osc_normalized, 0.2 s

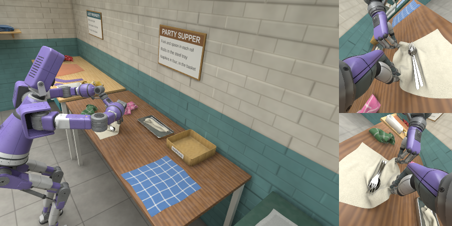R 603 -69 76, 11 0 -99, 20 98 2, 0, tips 15 41 125, 23 50 126, 4 45 125, -12 47 122. L 601 76 77, 12 0 -99, -34 94 -4, 0, tips 11 -40 124, 21 -49 125, 4 -51 126, -13 -47 122. Base. Camera -12 -1414 937, 57 68 -46, 79 -61 7

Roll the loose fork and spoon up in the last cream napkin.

[-0.093, -0.002, 0.005, -0.002, -0.032, -0.023, 1.00, 0.000, 0.000, 0.000, 0.000, 0.000, 0.000, 0.000, 0.000, 0.000, 0.000, 0.000, 0.000, -0.089, 0.004, 0.005, 0.000, 0.000, 0.000, 1.00, 0.000, 0.000, 0.000, 0.000, 0.000, 0.000, 0.000, 0.000, 0.000, 0.000, 0.000, 0.000, 0.000, 0.000, 0.000]
